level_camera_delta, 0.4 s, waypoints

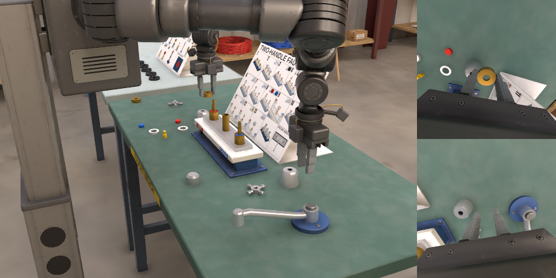R 234 554 1030, 0 100 0, 36 0 -93, 29. L -18 544 1596, 1 100 0, 90 -1 43, 37. Base. Camera 1505, -1 42 91, 100 2 0

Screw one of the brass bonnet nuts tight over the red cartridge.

R500500500 L512446399500438500490 B500500500
